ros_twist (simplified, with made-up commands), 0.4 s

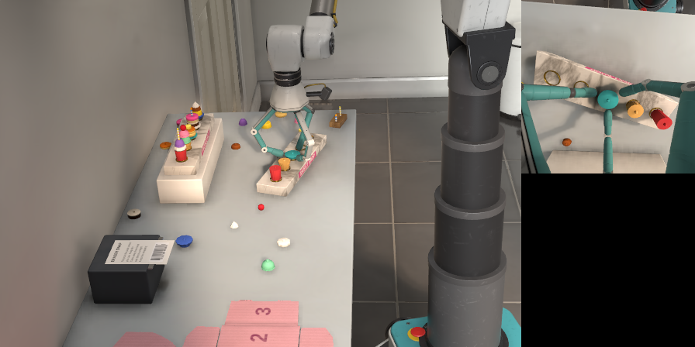R 318 -272 8, 0 1 -100, 66 75 0, 42, tips 0 -28 167, 24 14 167, -24 13 167. Base. Camera 589 1445 964, -10 -87 -49, -99 15 -8

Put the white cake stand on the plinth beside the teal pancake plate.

twist: {linear: {x: 0.013, y: -0.096, z: 0.100}, angular: {x: -0.02, y: 0.00, z: 0.24}}
gripper: {position: 0.045}
thumb: {thumb_x: 0.000, thumb_y: -0.002, thumb_z: 0.000}
index: {index_x: 0.003, index_y: 0.002, index_z: 0.000}
middle: {middle_x: -0.001, middle_y: 0.004, middle_z: 0.000}
cmd_vel: {linear: {x: 0.000, y: 0.000}, angular: {z: 0.000}}
